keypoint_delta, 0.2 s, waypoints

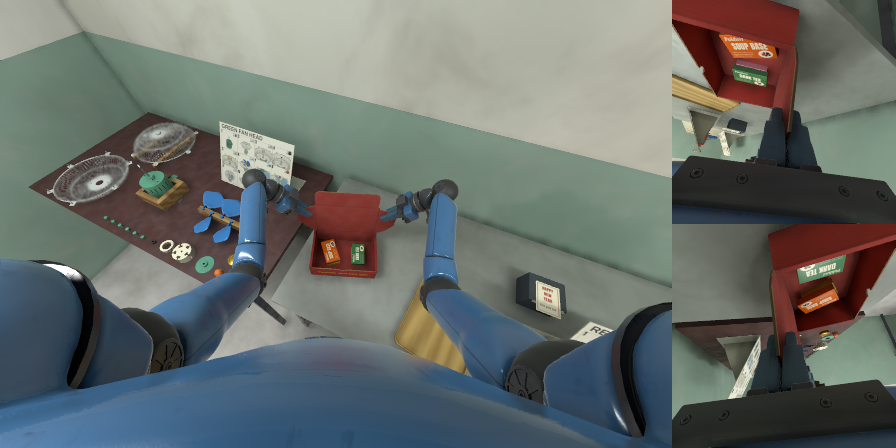R 183 689 472, -68 73 8, -15 -3 -99, 7. L -106 689 493, 69 73 -3, 2 2 100, 7. Base. Camera 889, 0 84 54, 100 0 0

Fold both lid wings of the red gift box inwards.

R496498488509504513505504523 L503498488492504514497504523 B500500500
